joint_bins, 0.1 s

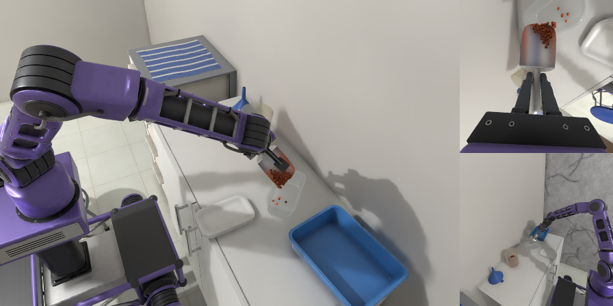R joints 59 38 40 93 22 47 -142, 579 -151 195, 43 48 -76, -86 -4 -51, 16. Torso joints 86. Camera 223 -680 799, 31 64 -70, 90 -44 1

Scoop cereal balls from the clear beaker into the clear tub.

135 136 131 122 134 136 124 0 128
